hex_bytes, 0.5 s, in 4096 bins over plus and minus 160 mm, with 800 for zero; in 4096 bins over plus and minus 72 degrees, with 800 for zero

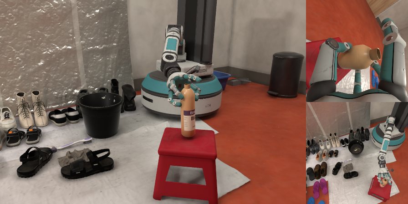R 134 312 988, 25 39 -89, -96 3 -26, 52, tips 0 -34 145, 89 -29 145, 17 28 145, -18 30 146, -89 -29 145. Camera 694, 0 31 95, 100 0 0

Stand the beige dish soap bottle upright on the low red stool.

7F9802812800800800C47800800800800800800800800800800800800800800800
